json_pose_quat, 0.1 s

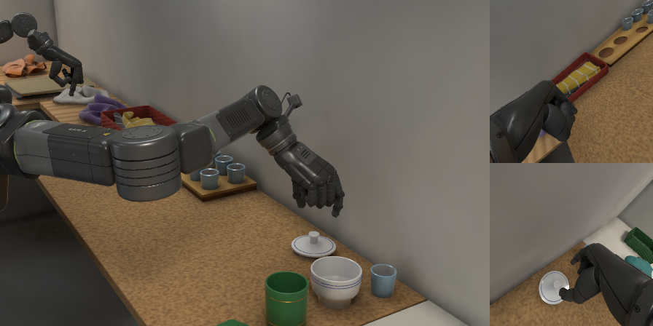R 493 -584 102, 21 3 -98, 15 -99 0, 38, tips 15 11 124, 15 83 125, 6 44 74, -10 40 66, -21 39 60. L 539 354 152, -5 -9 -99, -90 44 0, 0, tips 21 -44 81, 17 -48 125, 6 -43 74, -10 -40 66, -22 -39 60. Base. Camera -392 -1237 602, 68 65 -35, 69 -72 0
{"right": {"position": [0.493, -0.584, 0.102], "rotation": [0.007, -0.991, -0.077, -0.105], "gripper": 0.038, "thumb": [0.015, 0.011, 0.124], "index": [0.015, 0.083, 0.125], "middle": [0.006, 0.044, 0.074], "ring": [-0.010, 0.040, 0.066], "little": [-0.021, 0.039, 0.060]}, "left": {"position": [0.539, 0.354, 0.152], "rotation": [0.044, 0.527, -0.848, 0.027], "gripper": 0.000, "thumb": [0.021, -0.044, 0.081], "index": [0.017, -0.048, 0.125], "middle": [0.006, -0.043, 0.074], "ring": [-0.010, -0.040, 0.066], "little": [-0.022, -0.039, 0.060]}, "base": [0.000, 0.000, 0.000]}

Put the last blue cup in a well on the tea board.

{"right": {"position": [0.480, -0.631, 0.101], "rotation": [0.005, -0.991, -0.077, -0.107], "gripper": 0.037}, "left": {"position": [0.539, 0.354, 0.153], "index": [0.017, -0.048, 0.124], "little": [-0.022, -0.039, 0.059]}}
